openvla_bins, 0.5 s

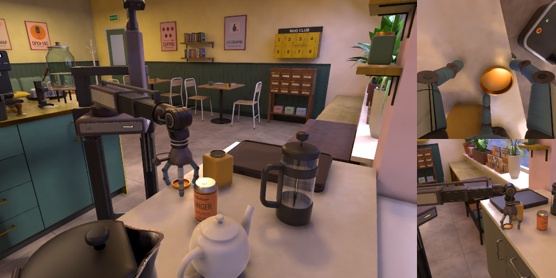R -98 165 897, 0 95 33, -11 -32 94, 93, tips 0 -55 147, 47 27 147, -47 27 147. Camera 464, -1 -95 -33

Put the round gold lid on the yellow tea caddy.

128 129 128 128 128 128 168 128 128 128 128 128 128 128 128 128
